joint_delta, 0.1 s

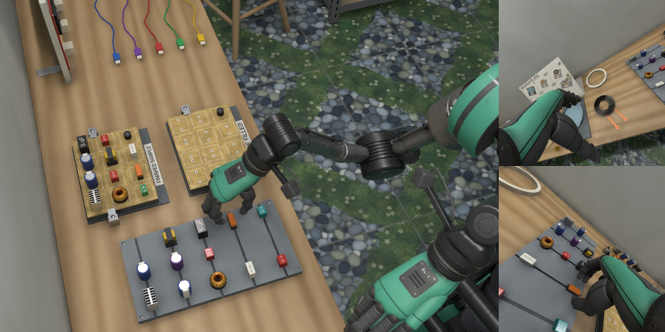R joints 32 25 11 113 20 -98 7, 544 -368 52, -1 0 -100, 98 -18 -1, 34, tips 15 22 125, 23 71 126, 6 72 126, -10 40 66, -21 39 59. L joints 123 28 -77 107 77 -98 76, 491 10 278, 0 0 -100, -100 0 0, 96, tips 15 12 123, 21 -106 124, 4 -106 125, -13 -107 122, -28 -104 102. Torso joints 169. Base. Camera 832 210 1104, -29 -51 -81, -87 49 1

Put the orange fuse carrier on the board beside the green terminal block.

R489498502498499512498493t500505500i500495500m500494500r500500499l500500499 B500500500
